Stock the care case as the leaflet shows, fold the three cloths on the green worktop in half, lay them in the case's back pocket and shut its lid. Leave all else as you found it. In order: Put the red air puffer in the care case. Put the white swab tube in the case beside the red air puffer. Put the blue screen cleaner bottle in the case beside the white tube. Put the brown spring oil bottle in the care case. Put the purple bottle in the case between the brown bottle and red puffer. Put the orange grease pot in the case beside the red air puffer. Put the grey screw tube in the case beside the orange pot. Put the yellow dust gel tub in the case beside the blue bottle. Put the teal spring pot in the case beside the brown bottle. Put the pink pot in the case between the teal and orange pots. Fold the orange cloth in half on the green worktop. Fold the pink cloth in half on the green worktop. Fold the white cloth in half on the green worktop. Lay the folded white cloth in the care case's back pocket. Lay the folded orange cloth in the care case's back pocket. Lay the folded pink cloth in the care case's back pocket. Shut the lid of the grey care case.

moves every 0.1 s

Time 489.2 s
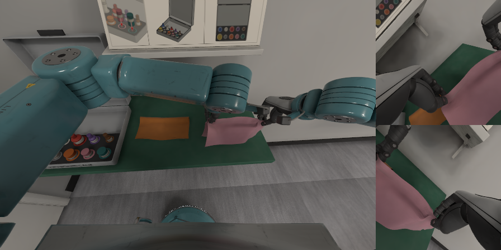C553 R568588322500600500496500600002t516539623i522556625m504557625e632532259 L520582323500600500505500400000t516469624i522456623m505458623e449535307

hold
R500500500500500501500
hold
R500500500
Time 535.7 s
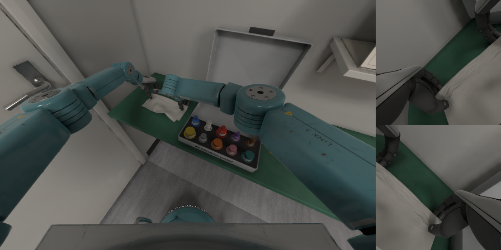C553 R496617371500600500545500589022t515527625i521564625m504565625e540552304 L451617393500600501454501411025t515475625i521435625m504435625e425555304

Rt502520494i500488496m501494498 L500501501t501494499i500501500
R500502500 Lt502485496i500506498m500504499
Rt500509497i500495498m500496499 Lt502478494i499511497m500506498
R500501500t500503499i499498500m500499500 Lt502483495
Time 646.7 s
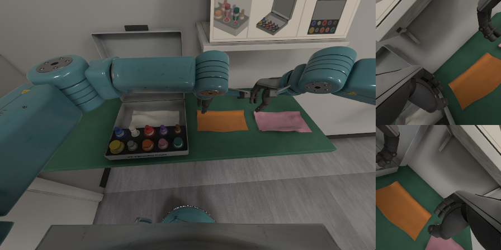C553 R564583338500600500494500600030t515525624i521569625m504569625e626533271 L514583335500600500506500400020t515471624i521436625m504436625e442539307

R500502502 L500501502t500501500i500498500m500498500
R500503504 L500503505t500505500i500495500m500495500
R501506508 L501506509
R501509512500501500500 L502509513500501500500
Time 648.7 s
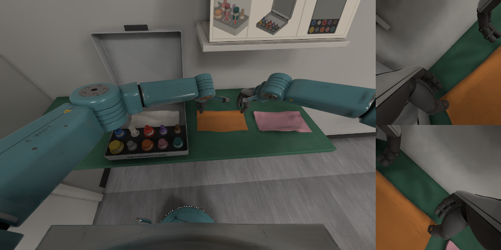C553 R566612361500600498498502600030t515525624i521569625m504569625e615544285 L516612361500600498502498400030t515476624i521431625m504431625e451552305

R500510500 L500510500
R500508500e498500502 L500509500
R500507500 L500507500
R500505500 L500505500
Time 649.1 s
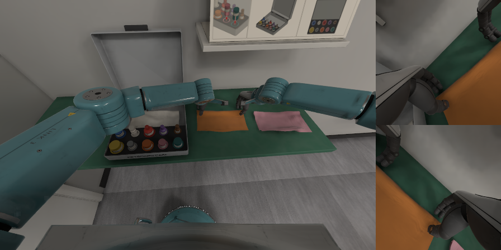C553 R566615362500600498498502600030t515525624i521569625m504569625e614545286 L516615361500600498502498400030t515476624i521431625m504431625e451554304

R500504500 L500503500
R500502500 L500502500
hold
L500501500
hold
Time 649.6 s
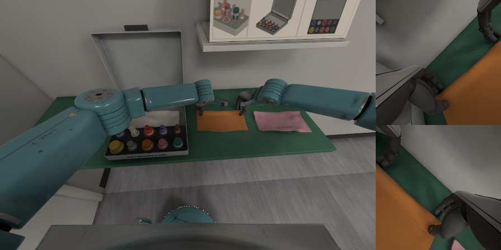C553 R566616362500600499498501600030t515525624i521569625m504569625e614546286 L516616361500600498502498400030t515476624i521431625m504431625e451555304

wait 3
R500501500
L500501500
R500502500
L500501500
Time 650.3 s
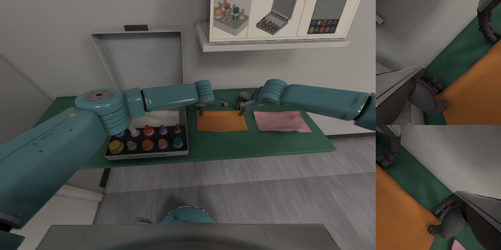C553 R566616362500600499498501600030t515525624i521569625m504569625e614546286 L516616361500600498502498400030t515476624i521431625m504431625e452555304

R500501500 L500501500
R500501500
hold
R500501500
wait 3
Rt500503500i500497500m500497500 Lt500497500i500502500m500503500
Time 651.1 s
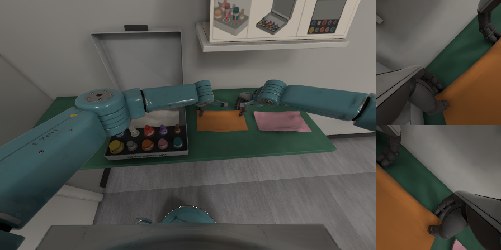C553 R566617362500600498498502600030t515525624i521569625m504569625e614546286 L516617361500600498502498400030t515476624i521431625m504431625e452555304

R500500499t500505500i500495500m500495500 L500500499t500494500i500504500m500505500
R500500498i500494500m500495500 L500500498m500505500
R500501498t500505500i500494500m500495500 L500500497t500495500i500504500m500505500
R500501498t500505500m500496500 Lt500496500i500504500m500504500
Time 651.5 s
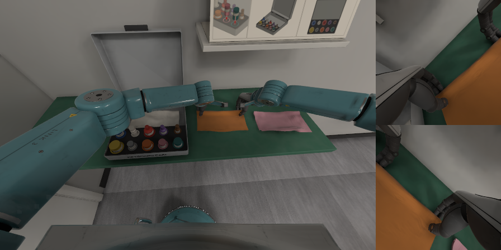C553 R566617361500600499498501600020t515529625i521563626m504564625e614546286 L516617360500600498502498400020t515470624i521435625m504436625e451555304

R500501497t500504499i500497499m500499500 L500501498i500504500
Rt501513496i500492497m500496498 L500501498t500494498i500504499m500502499
R500502499t502517494i500489496m500494498 L500501498t501486495i500508497m500505498
Rt501513496m500495498 Lt501485495i499509497m500506498
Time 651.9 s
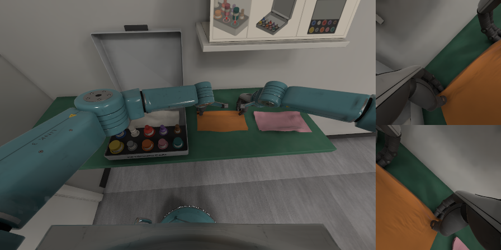C553 R566617360500600498498502600004t516538622i521556624m504559624e615546285 L516617359500600498502498400007t516463623i521440624m504440624e451556304

Rt501507498i499495498 Lt501490497m500504499
Rt500504499i499496499m500499500 Lt500496499i500503500
Rt500503500i500497500 Lt500498500i500502500
Rt500503499i500496499 Lt500497499i500503499
Rt501511496i500491497m500495498 Lt501490496i500508497m500504498
Rt501513495i499489496m500494498 Lt501488496i500509497m500505499
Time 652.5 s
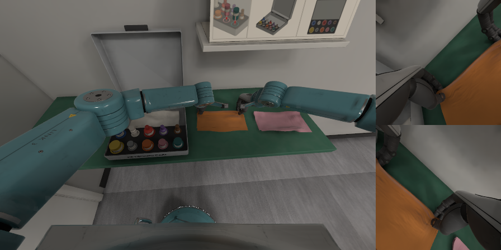C553 R566617360500600499498501600002t516540622i521556624m504558625e615546285 L516617359500600498502498400000t516458621i521443624m504443624e451556304

Rt501513495
Rm501495498 Li499509497
Rt501514495i499489496m501495498 Lt501487495i499511496m501504498
Lm501505498
hold
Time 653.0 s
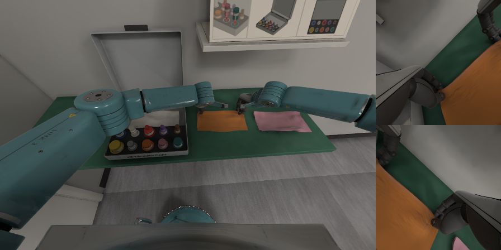C553 R566617360500600499498501600001t516541622i520555625m504557625e615546285 L516617359500600498502498400000t517457622i522443624m504446624e451556304

Rm500494498 Lm500505498
Rt501515494i500488495
hold
R500500500 L499500500
R500498499 L499499500
R500496499m501495498 L500497500
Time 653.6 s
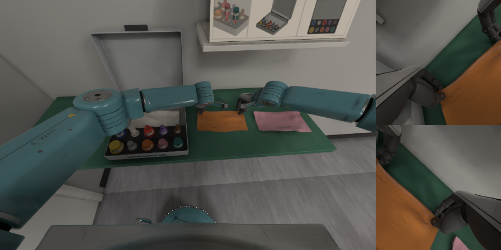C553 R566617360500600498498502600000t517541622i521555625m504555624e615546285 L516616359500600498502498400000t517457622i522443624m504446624e450556304

R501494500i499488495 L500495499
R501493499 L500493499501500500500
R500492499500501500500 L500491499
R500489499 L500489498
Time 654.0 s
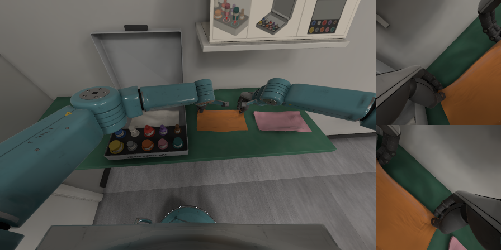C553 R566613359500600499498501600000t517541622i522555625m504555624e615545285 L516613359500600499502499400000t517457622i522443624m504446624e450554305

R500488499501500500500 L500488497
R500487498 L500487497501499501500
R500485496 L500486497
R501483495 L501484496
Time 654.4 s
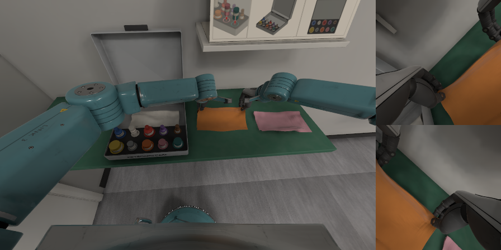C553 R566607358500600500498500600000t517541622i522555625m504555624e617542283 L516607357500600500503500400000t517457622i522443624m504446624e449552305

R500483494 L500483494
R500482494 L500481493e496488502
R501480493 L500480493e496487502
R501478492 L501478492e496488502
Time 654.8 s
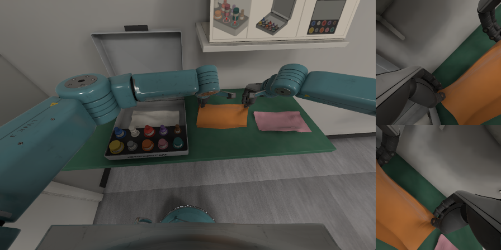C553 R566599355500600500498500600000t517541622i522555625m504555624e619539281 L516599354500600500503500400000t517457622i522443624m504446624e447547306

R500477491 L501478491e497489502
R500477491 L500477491
R501476491 L500476491
R501476491 L500476491
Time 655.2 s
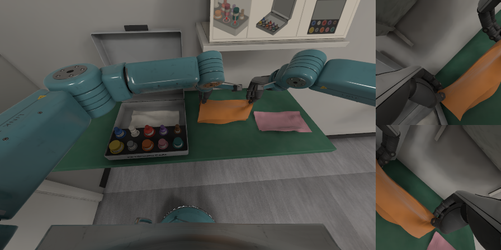C553 R567589351500600500498500600000t517541622i522555625m504555624e622535278 L517588350500600500503500400000t517457622i522443624m504446624e446543307

R500476491 L500476491
R498477491 L498477492
R495478492 L494478491
R488482493 L487483492
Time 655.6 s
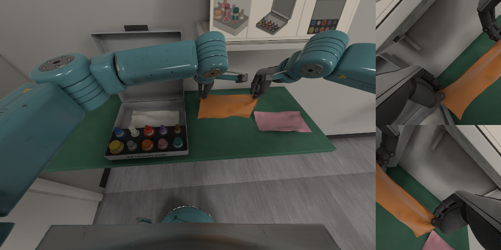C553 R565579348500600500498500600000t517541622i522555625m504555624e623532276 L515579347500600500502500400000t517457622i522443624m504446624e444538307

R481487495500499500500 L481488494500499500500e481492500
R477492497 L477493495e478494500
R475495498500499500500e488493514 L475496496500498500500e477497499
R474497499500498500500 L474497496
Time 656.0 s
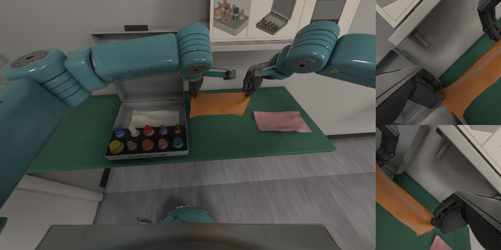C553 R555576346500600500497500600000t517541622i522555625m504555624e619530281 L505576344500600501505501400000t517457622i522443624m504446624e435536307

R475497499 L475497496499499500500
R475497498500499500500 L475497496499498500500
R475497499500499500500 L475497497
R475497499500499500500 L475497497
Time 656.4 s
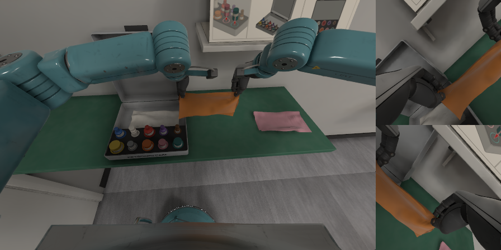C553 R544575346500600500495500600000t517541622i522555625m504555624e612528288 L494575343500600500506500400000t517457622i522443624m504446624e425536306

R474498498500499500500 L475498497500499501500
R474499498500499500500 L474499497
R475499499 L474500497e476498492
R475500499 L475500498
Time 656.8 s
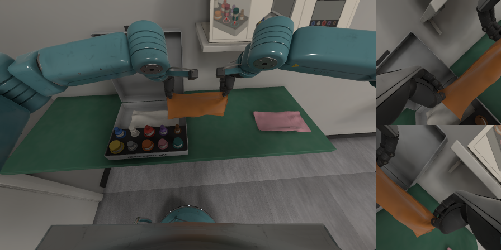C553 R533574345500600500494500600000t517541622i522555625m504555624e605527294 L483574342500600500507500400000t517457622i522443624m504446624e415536303

R475500498500499500500 L475500498499499500500
R474501498 L474501498
R474501499 L474501499
R474501499 L474501499
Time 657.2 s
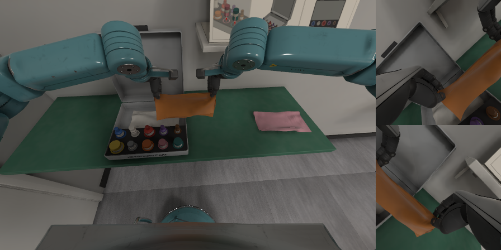C553 R522574344500600500493500600000t517541622i522555625m504555624e596526299 L472575341500600500508500400000t517457622i522443624m504446624e405537298

R475501498 L475501498
R475501498 L475501498
R475501499 L474500499
R475501498e477496508 L474501499e478498484
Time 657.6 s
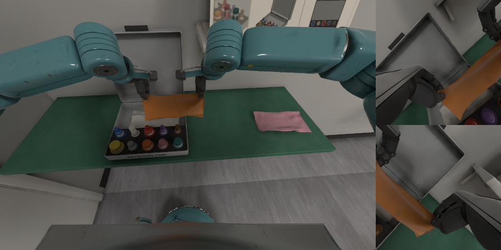C553 R511575344500600500493500600000t517541622i522555625m504555624e586526304 L461575340500600500508500400000t517457622i522443624m504446624e395538292

R475500498 L474501498
R475500498 L475501498
R475501499 L475501499
R476501499 L476501499
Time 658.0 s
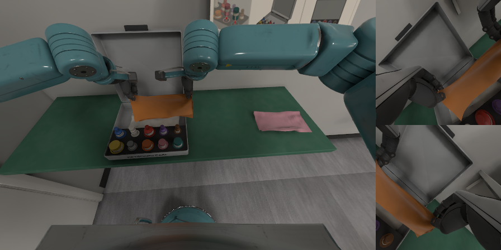C553 R500575343500600500493500600000t517541622i522555625m504555624e576525306 L450575339500600500508500400000t517457622i522443624m504446624e387537285

R478501499 L478500499
R480501498 L480501499
R482501498 L482501499
R484501499 L484501499
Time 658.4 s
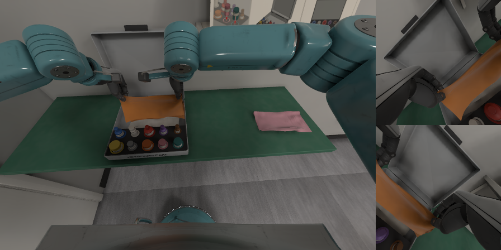C553 R491575342500600500493500600000t517541622i522555625m504555624e567525307 L442575339500600500508500400000t517457622i522443624m504446624e381538278

R486501499 L485500499
R488501499 L487500499
R489500500 L489500499
R491500500 L491500500
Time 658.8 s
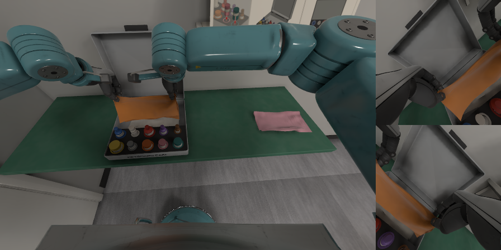C553 R486575342500600500493500600000t517541622i522555625m504555624e561525308 L436575338500600500508500400000t517457622i522443624m504446624e378538274

R493500500 L493501500
R495500499 L495501500
R497500499 L496500499
R499500500
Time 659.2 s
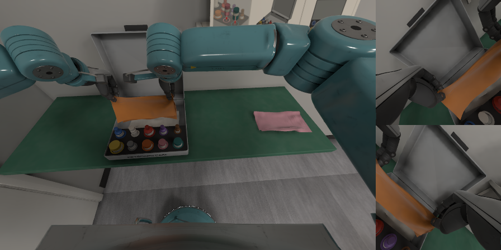C553 R484575342500600500493500600000t517541622i522555625m504555624e559525308 L434575338500600500508500400000t517457622i522443624m504446624e377538272

L500500500
hold
hold
R500500500
hold
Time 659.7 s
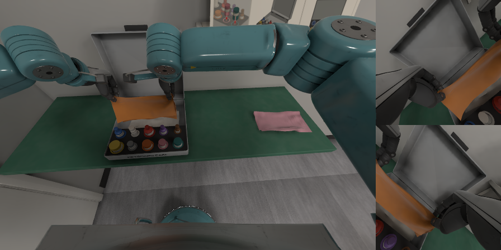C553 R484575342500600500493500600000t517541622i522555625m504555624e559525308 L434575338500600500508500400000t517457622i522443624m504446624e377538272

hold
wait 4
R500501500 L500501500
R500503500 L500503500
R500505500 L500505499
